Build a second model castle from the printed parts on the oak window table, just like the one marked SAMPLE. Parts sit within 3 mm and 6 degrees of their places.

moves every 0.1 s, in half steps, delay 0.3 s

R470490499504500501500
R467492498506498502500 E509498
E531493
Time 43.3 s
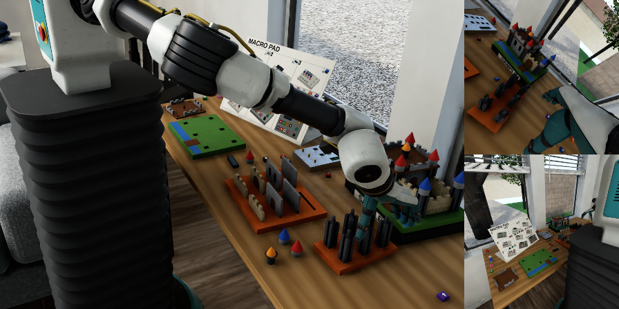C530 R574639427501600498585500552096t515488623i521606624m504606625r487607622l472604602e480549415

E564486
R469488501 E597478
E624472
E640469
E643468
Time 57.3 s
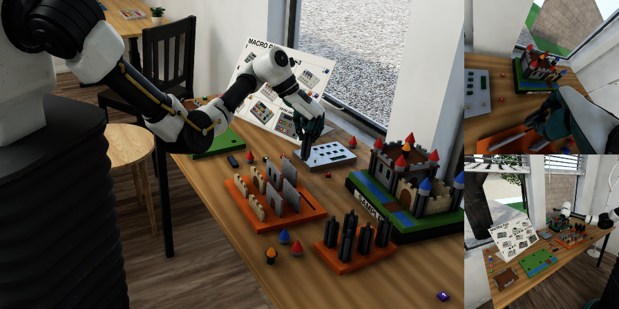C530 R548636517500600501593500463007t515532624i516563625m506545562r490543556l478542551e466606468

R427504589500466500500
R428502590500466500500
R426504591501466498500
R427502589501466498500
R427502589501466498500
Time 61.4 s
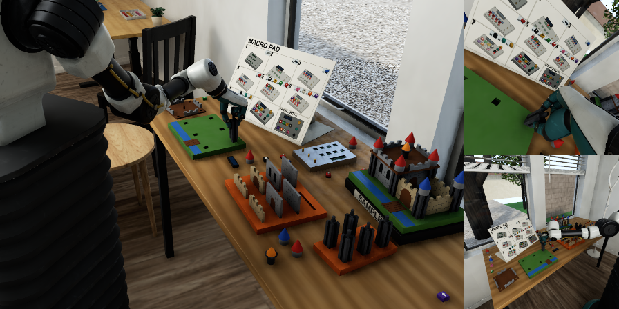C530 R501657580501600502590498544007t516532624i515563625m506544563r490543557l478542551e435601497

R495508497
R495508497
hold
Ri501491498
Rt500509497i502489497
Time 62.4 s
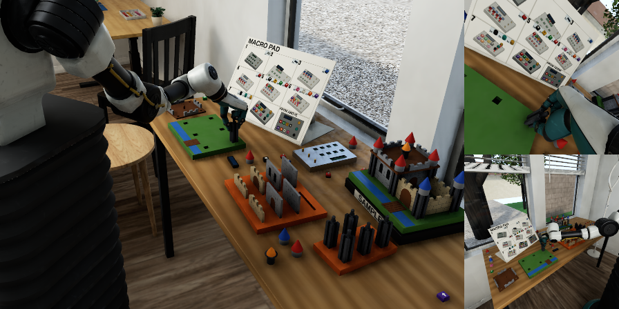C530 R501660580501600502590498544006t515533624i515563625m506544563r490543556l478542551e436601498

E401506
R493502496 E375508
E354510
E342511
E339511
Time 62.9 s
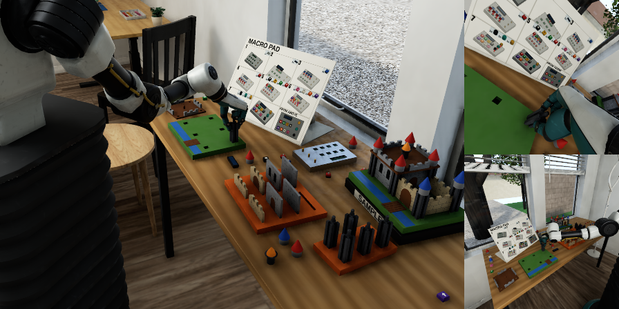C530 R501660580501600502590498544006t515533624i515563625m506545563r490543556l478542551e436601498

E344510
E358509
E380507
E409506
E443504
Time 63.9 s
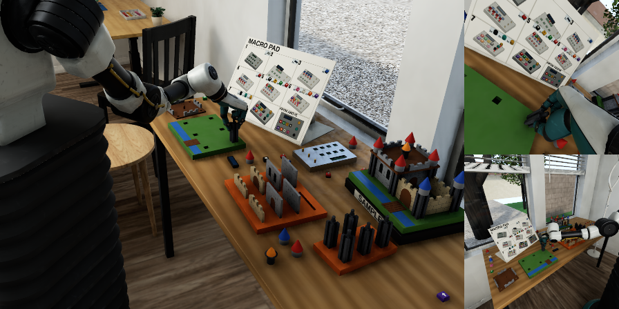C530 R501660580501600502590498544006t515533624i515563625m506545563r490543556l478542551e436601498

hold
Rt501511497i502488496
Rt500505499i501494499
Rt500499500i500501500
Rt500498500i500503500
Rt500495500i500504500
Rt500491500i500507500m500500502r500499502l500499501
Rm500497505r500499504l501498505
Ri500503500m500498508r500497505l500498504
Rm500499507r500498506l501498504
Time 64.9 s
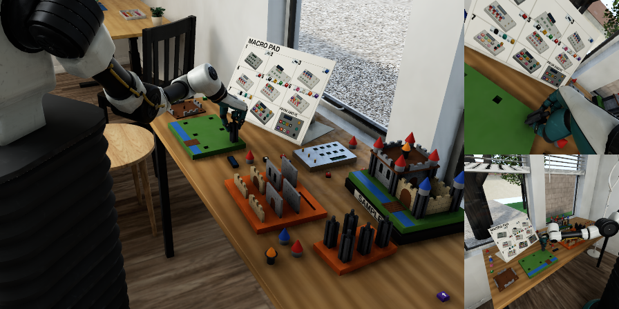C530 R501660580501600502590498544012t515529624i515567625m506545563r490543556l478542551e436601498

R495482497m500501505r500500504l501498503
R496458498m500500502r500501503l501499503
R500440491501502498500m500500502r500500502
R506440479500504500500r500500502
R519456454500514500500l500500501
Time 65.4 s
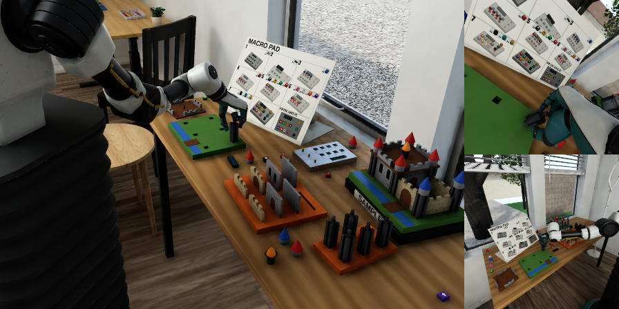C530 R501658580501600502590498544020t515523624i515572625m506543572r490541563l479538557e436601497

R535476430500526500500r500500501
R544494412498532499500l500501501
R549494404498534499500
R550494400500536500500
R550494400500536500500
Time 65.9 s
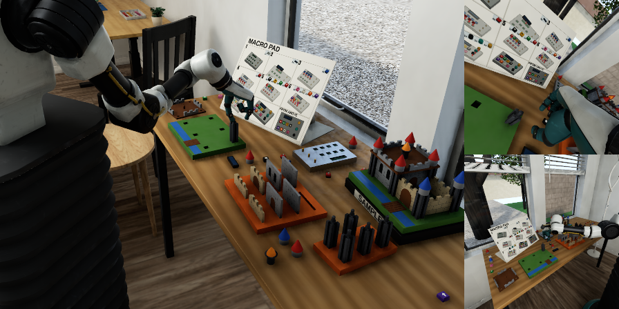C530 R507647569501600502595498531020t515522624i515572625m506543574r490541566l479538559e435605493

R549496402497536501500
R549496402497536501500
R550494400498536499500
R550494400498536499500
R550494400500536500500
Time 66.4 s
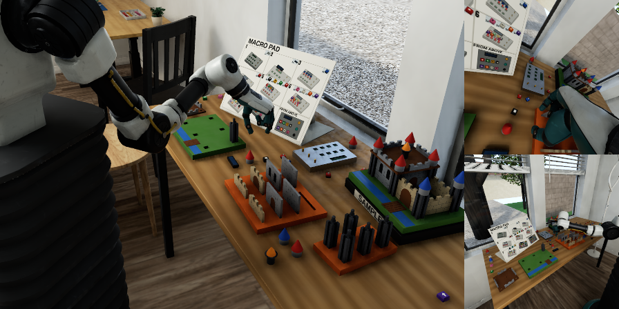C530 R521646544501600501600499500020t515522624i515572625m506543574r490541566l479539559e443612480

R550494404500534500500
R549496402497534501500
R549494402497536501500
R550494400497536501500
R549494402498536499500
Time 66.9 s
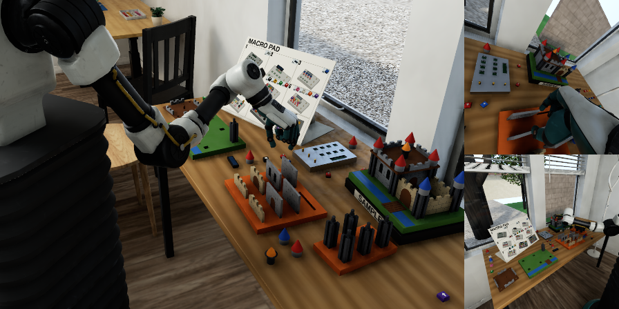C530 R535644519501600502595499468020t515522624i515572625m506543574r490541566l479539559e455614466

R550494400498536499500
R550492400500536500500
R550492400500536500500
R549492397500536500500
R550492395498536499500
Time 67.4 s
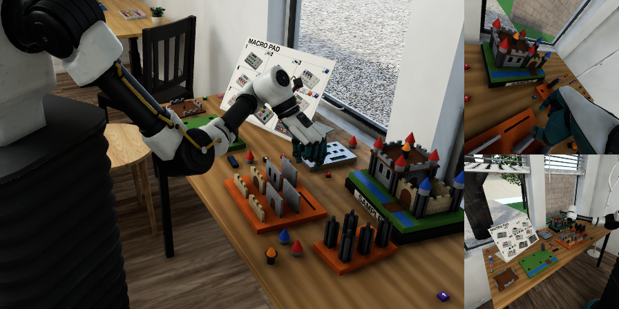C530 R550643493501600500580499440020t515522624i515572625m506543574r490541566l479539559e468610450

R548490396498536499500
R543492405500536500500
R538492420503534499500
R525502446503522499500
R512514472502508496500
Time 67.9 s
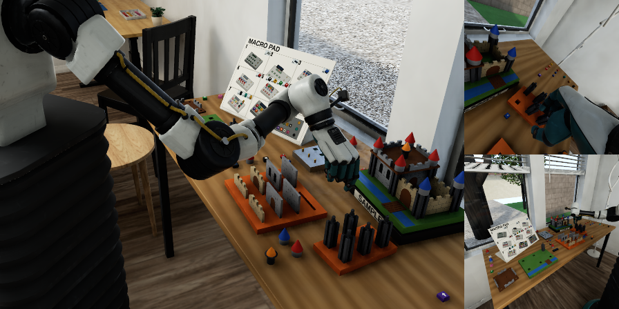C530 R564642468501600500557499418020t515522624i515572625m506543574r490541566l479539559e481600436

R499514493
R496502504
hold
hold
R494504517505496494500
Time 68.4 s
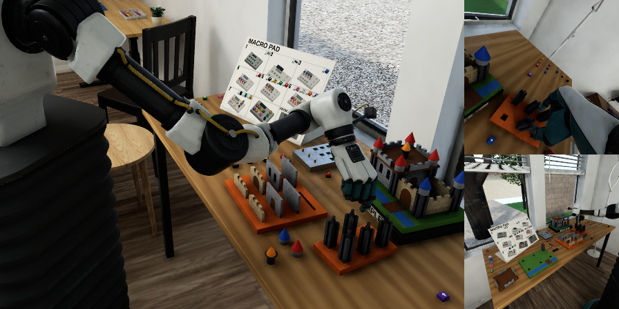C530 R569646456499600499544499410020t515522624i515572625m506543574r490541566l479539559e485596434

R492524521508494493500
R492532521508494493500
R494528517
R495518515
R495508515505496494500
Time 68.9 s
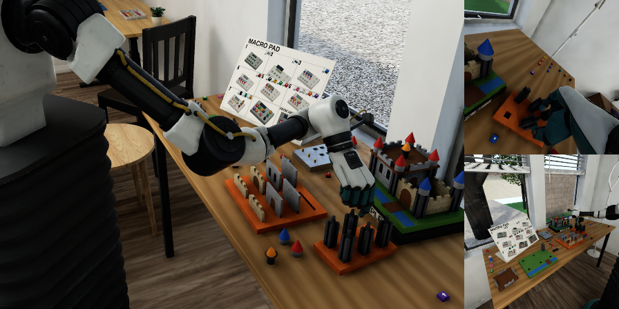C530 R569652458500600500546500411020t515522624i515572625m506543574r490541566l479539559e483597436

R496494516
hold
hold
hold
Rt500504500i500495500
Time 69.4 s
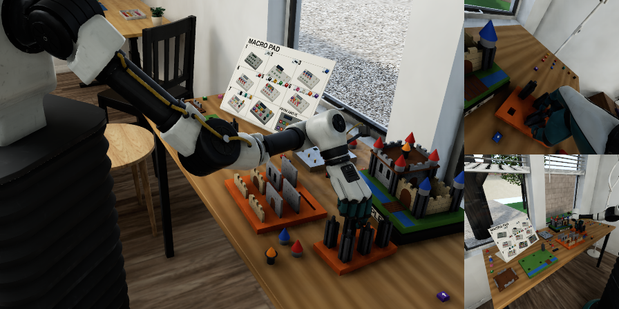C530 R569659458501600500546500411020t515522624i515572625m506543574r490541566l479539559e481600439

hold
Ri500495500
Rt500503500i500495500
Rt500503500i500495500
Rt500503500i500495500
Rt499503500i500495500
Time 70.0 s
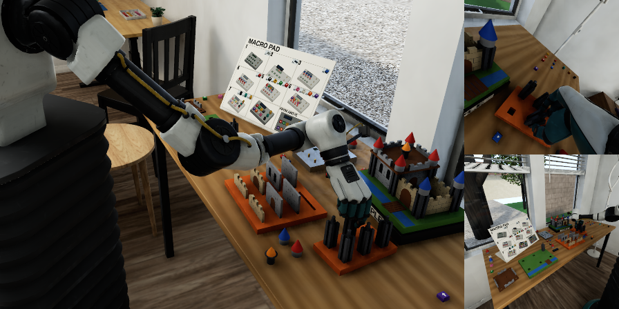C530 R569659458501600500546500411014t515526624i515567625m506543574r490541566l479539559e481600439

Rt499504500
R497478519t500504499i501494498
Rt502510497i502489496m500500497r500500497l500500498
Rt502514495i503485494
Rt501515495m500500497l501500497
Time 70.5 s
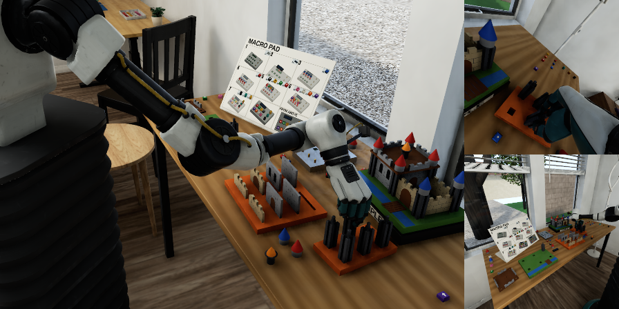C530 R569659458501600500546500411009t515529624i515562626m506543574r490541566l479539559e481600439

R496466516t501516495i502486495m500500497r500500497
R495444513504496496500t501515496m500500497l501501498
R492428521504494496500m500500497r500500497l500500498
R482426536504488496500
R468438560504480497500m500500497r499500497l500500498
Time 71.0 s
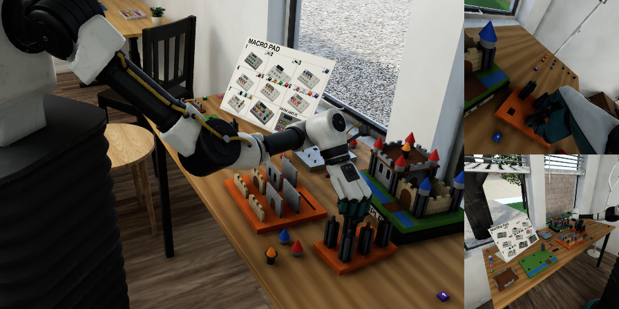C530 R569658458501600500546500411007t515530624i516560625m507544570r491541562l479539556e481600439

R457450581503472499500
R451462598503468499500t502516495i503484494m500500497r500501497l500501498
R449466602501466498500i503484495m500500497r500501498l500501498
R448470599500466500500t501514496i502487496m500501498
R449472593499466502500t502516496i502485495r500501499l500501499
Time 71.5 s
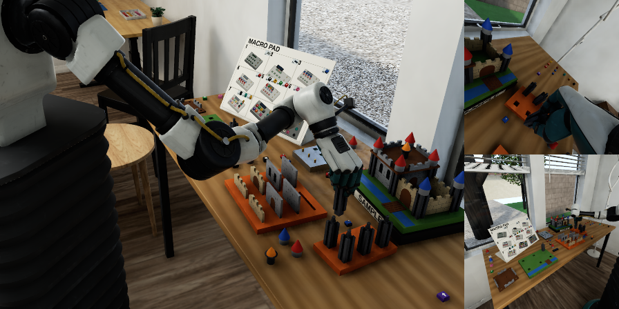C530 R563645470501600501558500419007t515530624i516560625m507544566r490540558l479540553e481600436

R451472594500466500500m500501499
R451472592500466500500r500502499
R457476581500472500500
R464480563500478500500
R477488538500486500500
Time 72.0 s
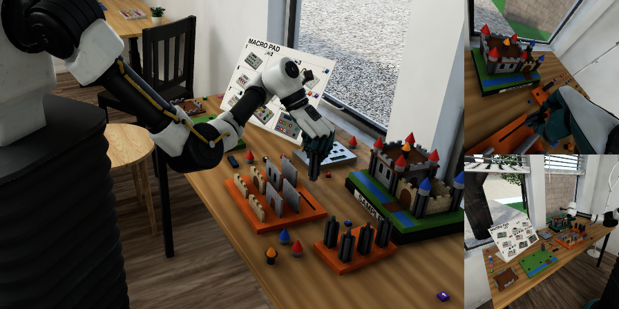C530 R551637496501600501580500440007t516530624i516560625m507545563r490542556l478542551e473606450

R488496514
R495500502
hold
hold
B500500501
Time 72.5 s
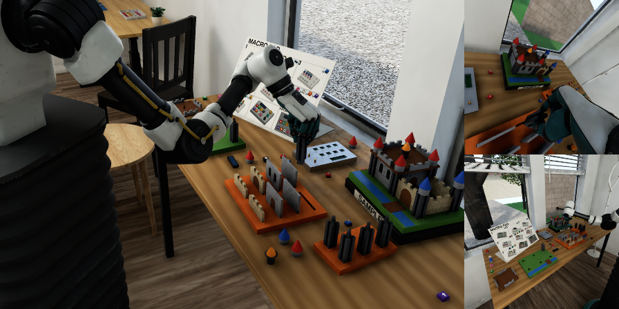C530 R546633507500600501587500451007t516530624i516560625m507545563r490543556l478542551e467608460

B498502509
B496504524
B493507541
B490509555
B489510563
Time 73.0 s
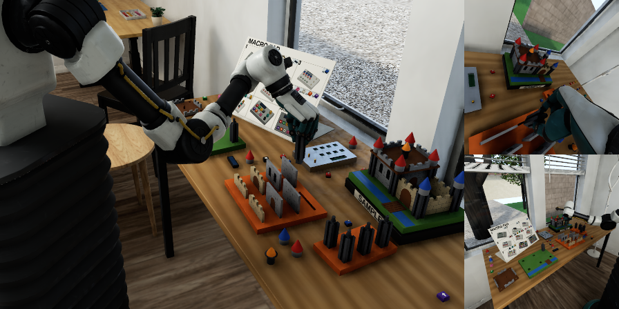C530 R544634510500600502588501453007t516530624i516560625m507545563r490543556l478542551e467608461

B489511566
B489511565
B490509556
B492507544
B495505529
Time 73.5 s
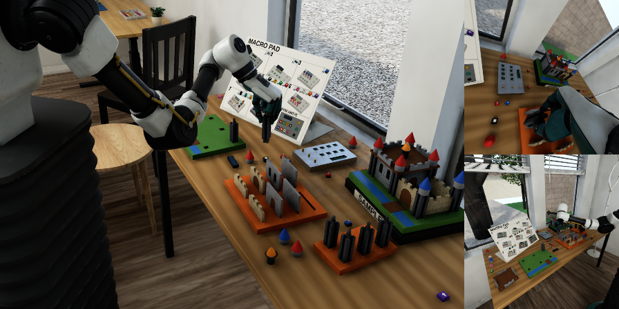C530 R522633541500600502596501473007t516530624i516560625m507545563r490543556l478542551e458609475

hold
hold
R496502498 B500500500
R480504511500492500500
R459510530500484500500
